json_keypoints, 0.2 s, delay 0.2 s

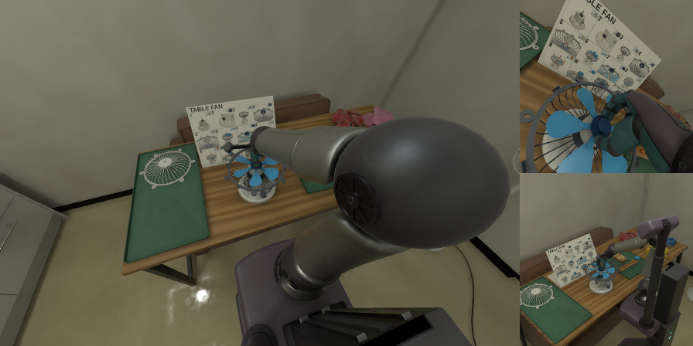R 458 9 189, -1 0 -100, 98 -18 -1, 36, tips 15 21 124, 24 72 125, 6 73 125, -10 40 66, -22 39 59. Base. Camera 13 131 707, 59 -18 -79, -30 -95 0
{"arm": {"points": [458.3, 9.2, 309.2, 429.9, 14.2, 189.3, 485.3, 4.2, 189.0], "thumb": [15.0, 21.3, 124.2], "index": [23.5, 72.3, 125.1], "middle": [6.3, 72.8, 125.3], "ring": [-9.8, 39.9, 65.7], "little": [-21.6, 39.4, 59.1]}, "base": [0.0, 0.0, 0.000]}

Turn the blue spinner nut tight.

{"arm": {"points": [458.6, 8.6, 309.3, 430.4, 3.4, 189.4, 485.6, 13.2, 189.1], "thumb": [15.0, 21.4, 124.3], "index": [23.9, 72.8, 124.7], "middle": [6.3, 72.6, 125.3], "ring": [-10.0, 40.4, 65.4], "little": [-20.9, 39.5, 59.3]}, "base": [0.0, -0.1, 0.000]}
